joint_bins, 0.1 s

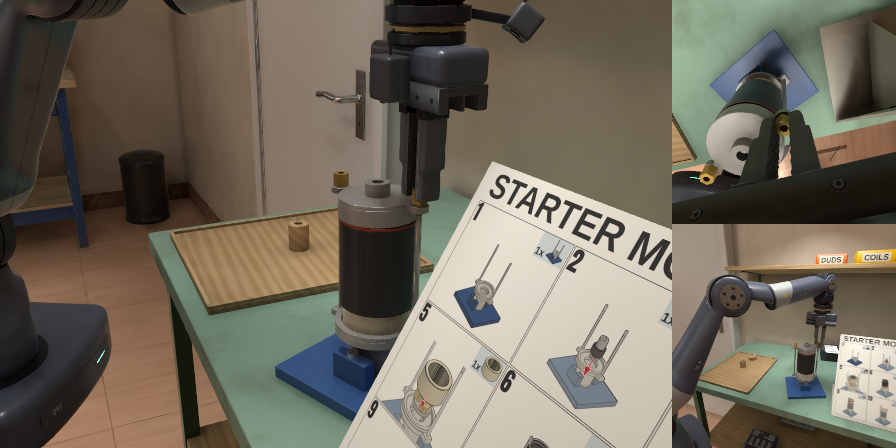R joints 11 41 37 0 102 138, 602 -106 227, 0 0 -100, 51 -86 0, 12. Torso joints 423. Camera 578 -656 394, -9 93 -35, 100 9 -1

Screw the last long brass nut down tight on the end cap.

128 128 128 128 128 128 63 128
